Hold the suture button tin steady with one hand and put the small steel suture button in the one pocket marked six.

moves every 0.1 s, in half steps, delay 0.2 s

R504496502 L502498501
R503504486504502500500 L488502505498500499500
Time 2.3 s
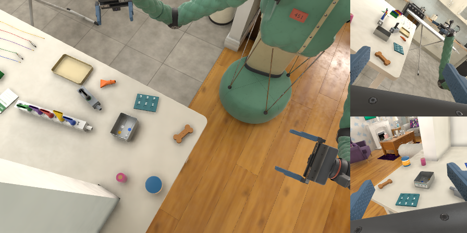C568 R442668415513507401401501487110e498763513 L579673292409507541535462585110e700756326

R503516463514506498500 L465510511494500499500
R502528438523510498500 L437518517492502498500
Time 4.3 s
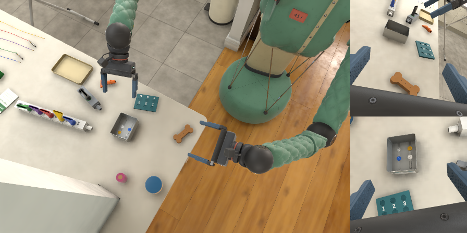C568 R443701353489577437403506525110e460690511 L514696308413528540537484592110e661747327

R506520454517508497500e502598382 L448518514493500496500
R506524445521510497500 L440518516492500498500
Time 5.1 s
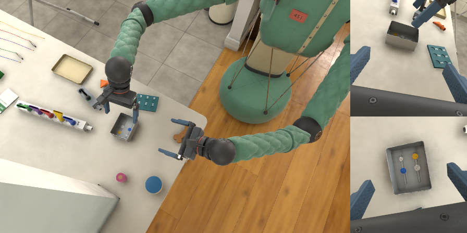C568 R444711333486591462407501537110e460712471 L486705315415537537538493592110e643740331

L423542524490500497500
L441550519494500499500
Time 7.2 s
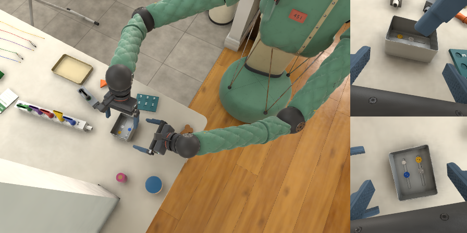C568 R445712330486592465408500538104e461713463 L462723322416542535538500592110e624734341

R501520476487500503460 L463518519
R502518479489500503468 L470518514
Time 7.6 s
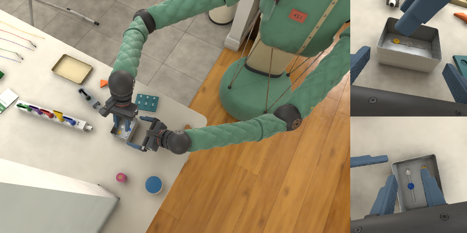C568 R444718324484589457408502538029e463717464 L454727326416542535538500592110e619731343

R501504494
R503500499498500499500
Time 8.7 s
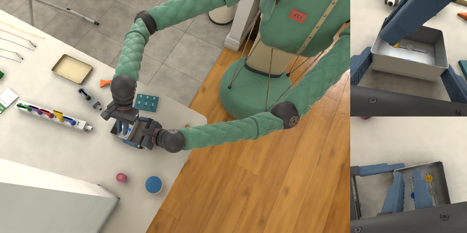C568 R444722321483587453408502538015e464719464 L450730328416542535538500592100e616728344

R503524499
R504526500
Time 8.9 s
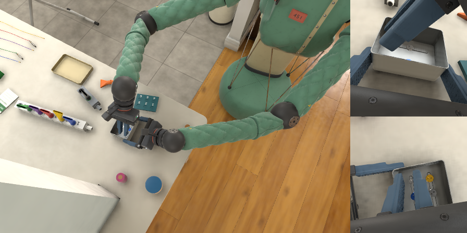C568 R444724321483587453408502538015e464720465 L450730328416542535538500592100e616728344

R504524502
R504520500 L504496502
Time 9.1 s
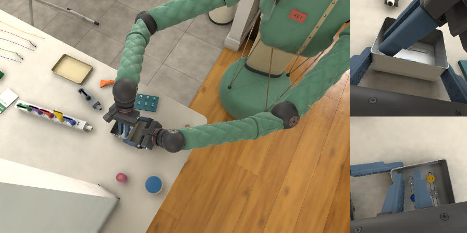C568 R444727321483587453408502538015e464721465 L450730328416542535538500592100e616728344

R504516500
R504512500
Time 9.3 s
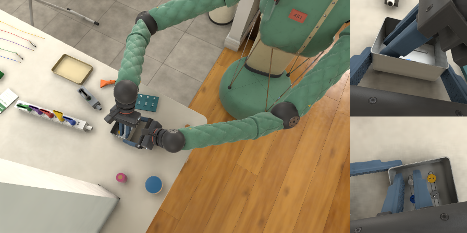C568 R445730321483587453408502538015e464722466 L450730328416542535538500592100e616728344

R504510502
R502506501 L502496501
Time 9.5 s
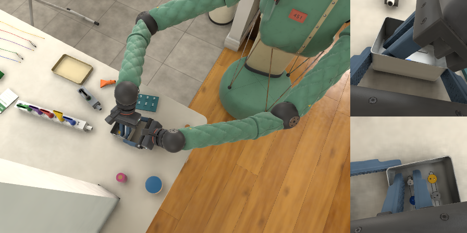C568 R445732321483587453408502538015e465722466 L450730328416542535538500592100e616728344

hold
hold
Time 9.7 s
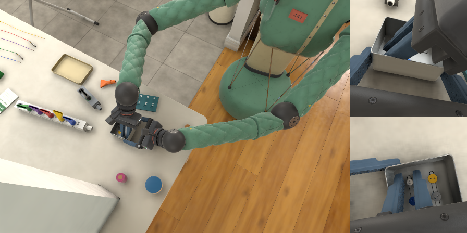C568 R445733321483587453408502538015e465723467 L450730328416542535538500592100e616728344

R502498501500500500497
hold
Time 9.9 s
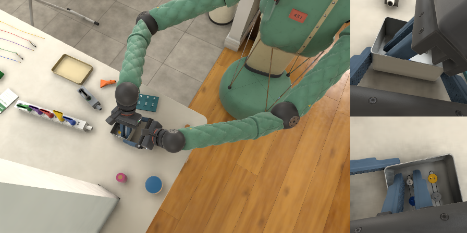C568 R445733321483587453408502538015e465723467 L450730328416542535538500592100e616728344

R503498499500500500497
hold
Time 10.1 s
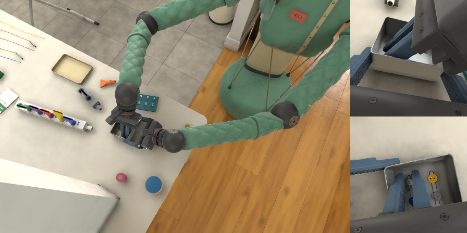C568 R445733321483587453408502538012e465723467 L450730328416542535538500592100e616728344

hold
hold
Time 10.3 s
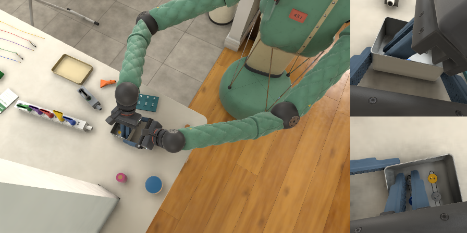C568 R445733321483587453408502538009e465723467 L450730328416542535538500592100e616728344

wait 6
R502480501
R502460501
R501434503
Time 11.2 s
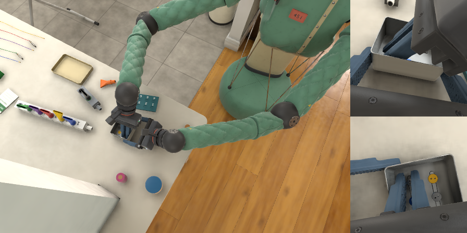C568 R445733321483587453408502538009e465723467 L450730328416542535538500592100e616728344

R503422511e496486482
R511424539499500502500e492482512
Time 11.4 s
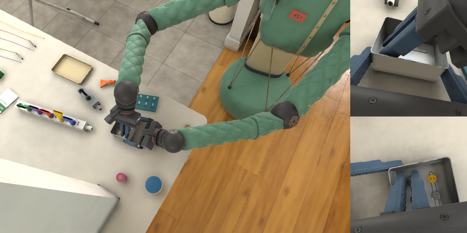C568 R445729321483587453408502538009e464722466 L450730328416542535538500592100e616728344

R523446570
R530472596
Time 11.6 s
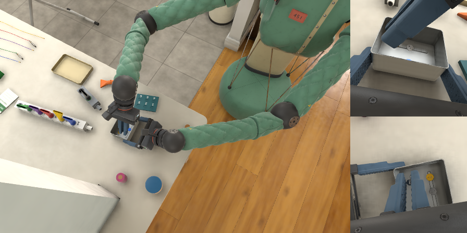C568 R445721322483587453408502538009e464719465 L450730328416542535538500592100e616728344

R533492602502500501500
R534504605 L504496502
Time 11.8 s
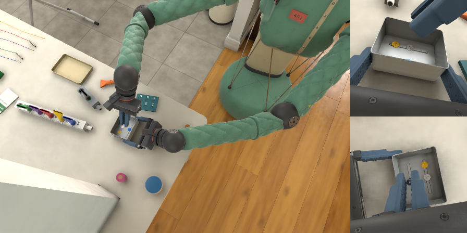C568 R447716331482586453408502538009e462717471 L450730328416542535538500592100e616728344

R534506600502500501500
R531506590
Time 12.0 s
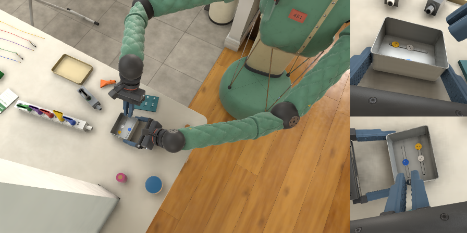C568 R450716341481586453408501538009e461712482 L450730328416542535538500592100e616728344

R525504574 L502496501
R520508562
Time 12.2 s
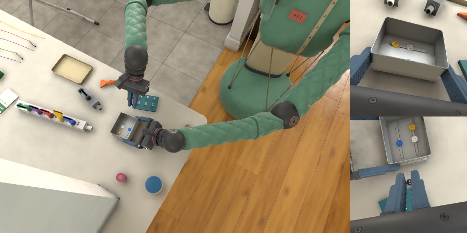C568 R453717349481586453408500538009e460705495 L450730328416542535538500592100e616728344

R516526544e503438551 L503496499
R512542529502500501500e503466533
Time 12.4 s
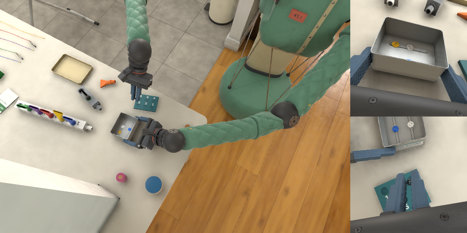C568 R456718358481586453408500538009e460696505 L450730328416542535538500592100e616728344

R506546514e503498513
R501534507500500500500e502512501
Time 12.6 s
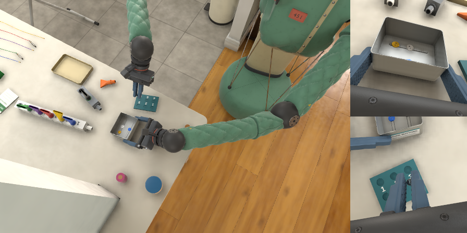C568 R457720361481586454408500539009e460686512 L450730328416542535538500592100e616728344

R501516503e501520498
R503506504e501522498
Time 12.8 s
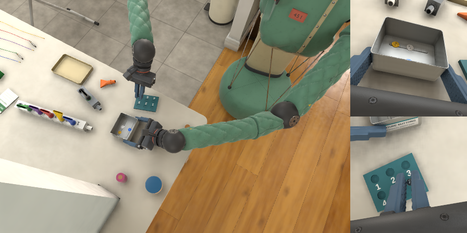C568 R457726363481587454408500538009e460683514 L450730328416542535538500592100e616728344

Re501526494
R503496504
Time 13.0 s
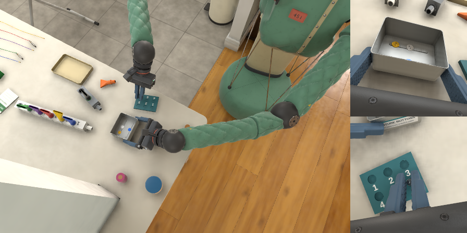C568 R457728363481587454408500538009e460683514 L450730328416542535538500592100e616728344

hold
hold
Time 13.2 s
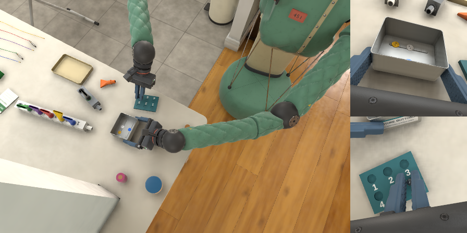C568 R457728363481587454408500538009e460683514 L450730328416542535538500592100e616728344

hold
R503496504
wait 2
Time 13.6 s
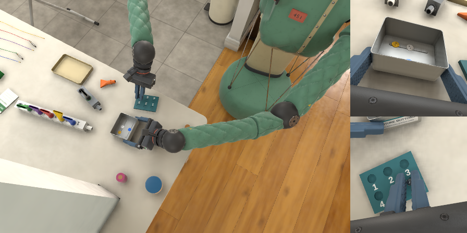C568 R457728363481587454408500538009e460683514 L450730328416542535538500592100e616728344

hold
R501500503
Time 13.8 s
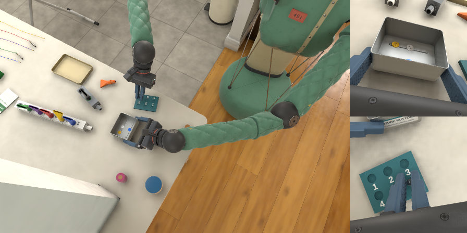C568 R457728363481587454408500538009e460682515 L450730328416542535538500592100e616728344

R498506504
R498510504
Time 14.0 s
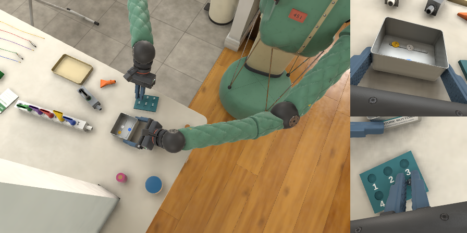C568 R457728363481587454408500538009e460682515 L450730328416542535538500592100e616728344

R499510502
R501508503
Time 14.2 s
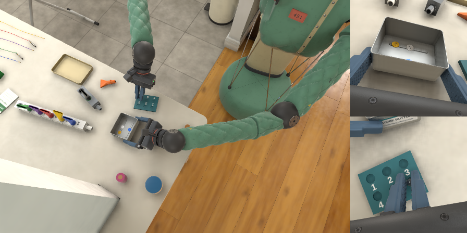C568 R457729363481587454408500538009e460682515 L450730328416542535538500592100e616728344

R501506503
hold
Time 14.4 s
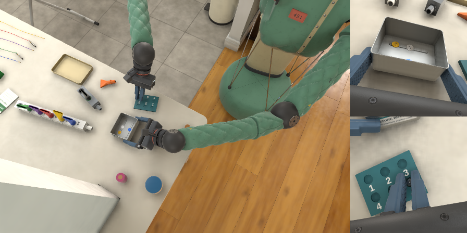C568 R457731363481587454408500538009e460683515 L450730328416542535538500592100e616728344

hold
hold
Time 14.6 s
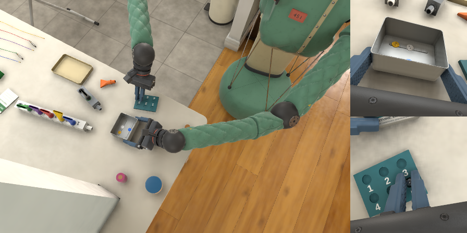C568 R457732363481587454408500538009e460683515 L450730328416542535538500592100e616728344

R503496504500500500513
hold
hold
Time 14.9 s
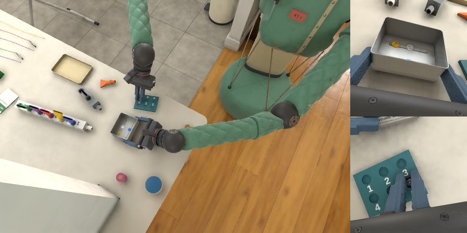C568 R457732363481587454408500538009e460683515 L450730328416542535538500592100e616728344

hold
hold
hold
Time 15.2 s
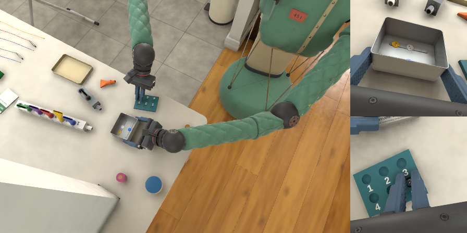C568 R457732363481587454408500538009e460683515 L450730328416542535538500592100e616728344

hold
hold
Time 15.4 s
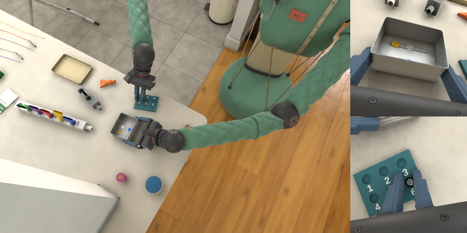C568 R457732363481587454408500538023e460683515 L450730328416542535538500592100e616728344

hold
hold
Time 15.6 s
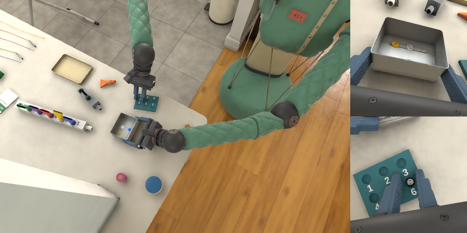C568 R457732363481587454408500538022e460683515 L450730328416542535538500592100e616728344

R501494503
R501484503
R503468504
R505446507
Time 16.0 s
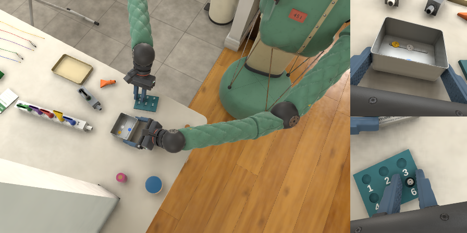C568 R457732363481587454408500538022e460683515 L450730328416542535538500592100e616728344

R505428512
R504418513
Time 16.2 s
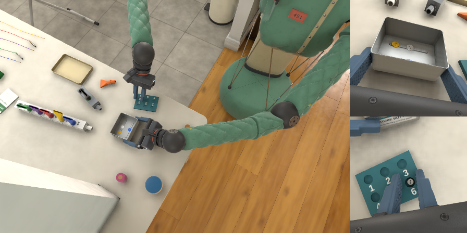C568 R457729363481587454408500538022e460682515 L450730328416542535538500592100e616728344

R506418514
R506432514
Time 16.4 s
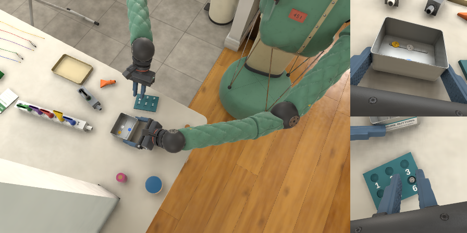C568 R457725364481587454408500538022e460677515 L450730328416542535538500592100e616728344

R505444512
R504466509
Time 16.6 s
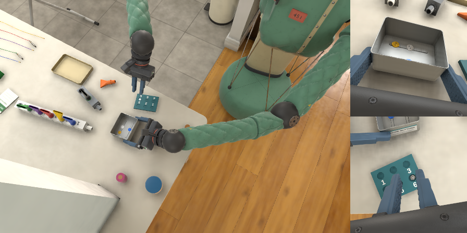C568 R458715365481587454408500538022e460672516 L450730328416542535538500592100e616728344

hold
hold
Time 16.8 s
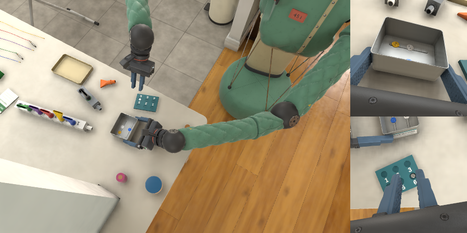C568 R458709366481587454408500538022e460667517 L450730328416542535538500592100e616728344

hold
hold
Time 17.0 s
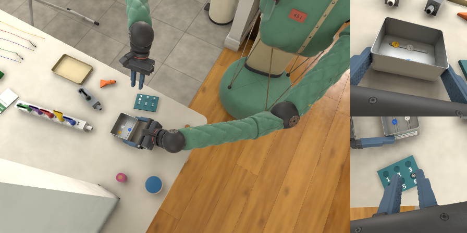C568 R458707366481587454408500538022e461666517 L450730328416542535538500592100e616728344

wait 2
R501498507
hold
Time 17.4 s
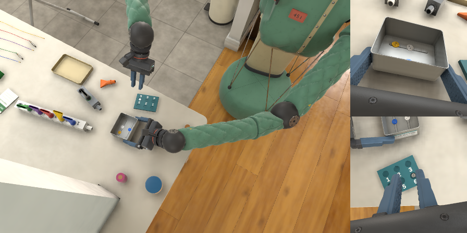C568 R458708366481587454408500538022e461666517 L450730328416542535538500592100e616728344

hold
hold
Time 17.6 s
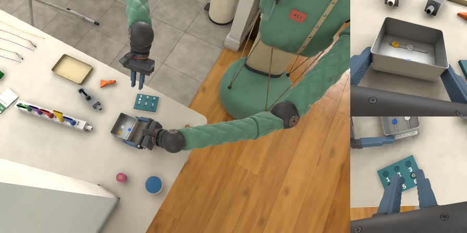C568 R458708366481587454408500538022e461665517 L450730328416542535538500592100e616728344

L503496504498500499510
hold
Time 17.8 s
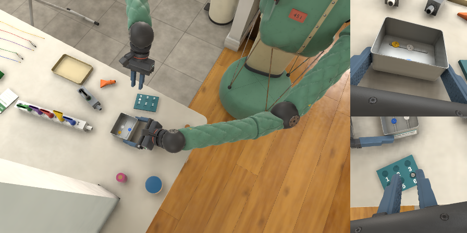C568 R458708366481587454408500538022e461664517 L450730328416542535538500592100e616728344

hold
L503494499
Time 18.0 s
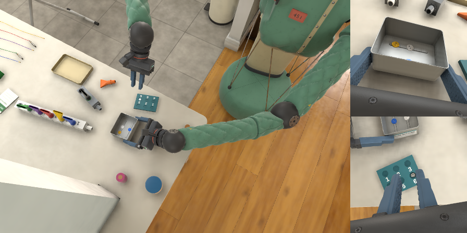C568 R458708366481587454408500538022e461663517 L450730328416542535538500592100e616728344

hold
hold
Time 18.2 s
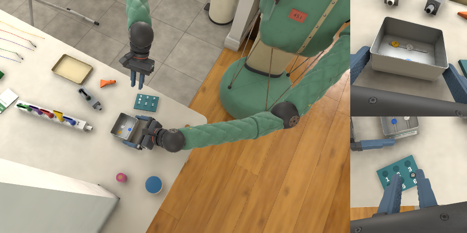C568 R458708366481587454408500538022e461663518 L450730328416543535538500592110e616728344

L504494502
L512490499
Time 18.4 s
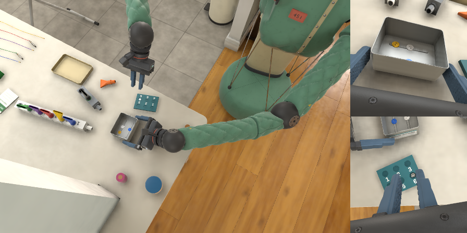C568 R458708366481587454408500538022e461663518 L450730328416543535538500592110e616728343

L523484494
L537472485
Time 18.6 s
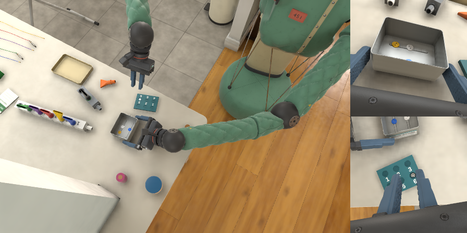C568 R458708366481587454408500538022e461663518 L450730328416543535538500592110e616728343

L548460480
L553450480
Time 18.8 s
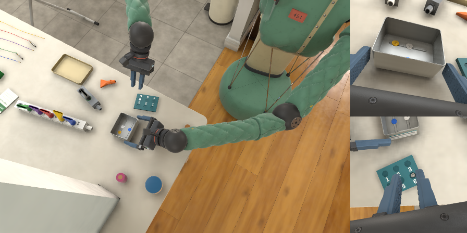C568 R458708366481587454408500538022e461663517 L452728327416543535538500592110e618728342

L550448481
R502496505 L541452485
